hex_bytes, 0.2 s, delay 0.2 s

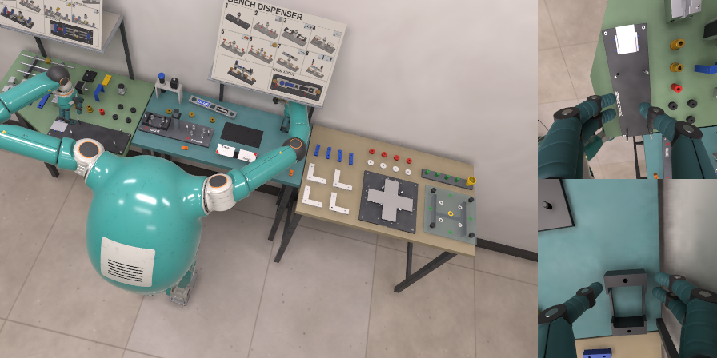R 298 1630 1192, -1 100 1, 29 -1 96, 69, tips 0 -43 145, 12 44 146, -12 42 147. L -561 1513 1058, 0 100 1, 39 -1 92, 30, tips 0 24 146, 12 -23 146, -12 -23 146. Base. Camera 2462, 12 87 48, 99 -13 0

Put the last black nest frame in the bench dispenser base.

8007FD80D80080080088180080D8008007DD80B8007F3800800800800800800800C36800800800800800800800800800800800800
